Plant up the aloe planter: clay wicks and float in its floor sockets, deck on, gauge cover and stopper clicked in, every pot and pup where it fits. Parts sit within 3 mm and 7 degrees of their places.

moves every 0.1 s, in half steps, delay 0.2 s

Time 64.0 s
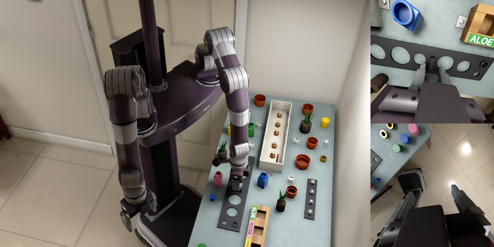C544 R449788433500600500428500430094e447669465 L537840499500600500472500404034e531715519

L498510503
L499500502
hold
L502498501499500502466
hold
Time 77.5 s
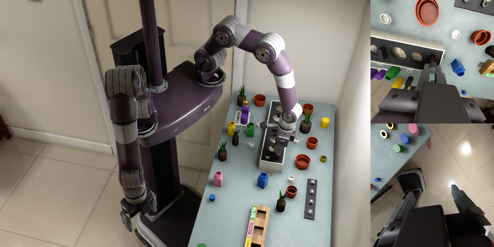C544 R449788433500600500428500430094e447669465 L580819529489599508472504404017e562699543

L500522504
L498522503
L498522503
L499516502
L499510502
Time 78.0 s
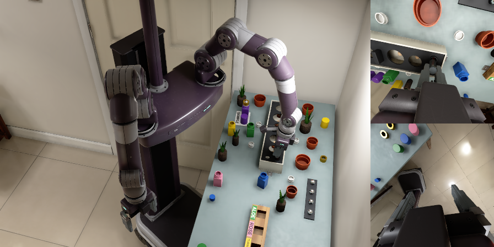C544 R449788433500600500428500430094e447669465 L581825530488599509472505404017e564704542

L502504501
L503506499
L505506499
L506508497
hold
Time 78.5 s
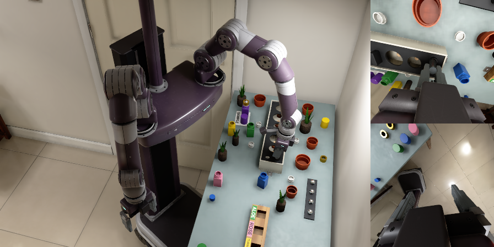C544 R449788433500600500428500430094e447669465 L581827530488599509472505404017e565706541

L502508501
L498508503492500493500
L495510504489500487500
L494508506488500484500
L492508507491500488500
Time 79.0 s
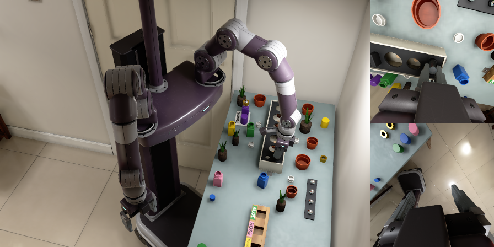C544 R449788433500600500428500430094e447670465 L581827530492599506472504404017e565706542

L492508507495500493500
hold
hold
hold
L495500504
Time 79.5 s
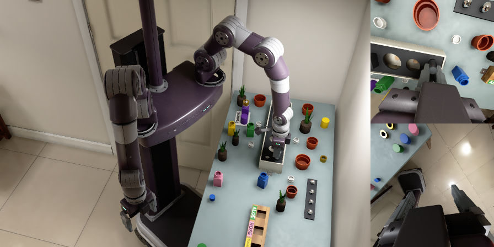C544 R449788433500600500428500430094e447670465 L581827530501600501473501404017e562704543

L495490504500500504500
L496486502508500514500
L503486499515500522500
L505492499513500517500
hold
